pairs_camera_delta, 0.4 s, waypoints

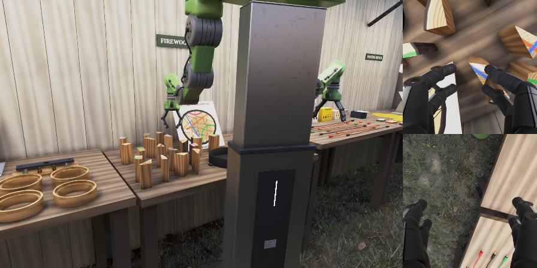R 692 -92 1374, -2 97 24, -77 -17 62, 126, tips 18 -74 147, 18 74 147, -18 74 147, -18 -74 147. L -168 -47 1458, -1 99 14, -100 0 -7, 43, tips 18 30 147, 18 -29 147, -18 -29 147, -18 29 147. Base. Camera 484, 2 -97 -25

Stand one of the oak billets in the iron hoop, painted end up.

R: position x=+0 y=+0 z=+0 index index_x=+0 index_y=+0 index_z=+0 middle middle_x=+0 middle_y=+0 middle_z=+0 ring ring_x=+0 ring_y=+0 ring_z=+0 | L: position x=-22 y=-5 z=+16 rotation rx=-0.7 ry=-41.9 rz=-11.3 grip=+1 thumb thumb_x=+0 thumb_y=+1 thumb_z=+0 index index_x=+0 index_y=+0 index_z=+0 middle middle_x=+0 middle_y=+0 middle_z=+0 ring ring_x=+0 ring_y=+0 ring_z=+0 | base forward=+0 left=+0 turn_left=+0.0
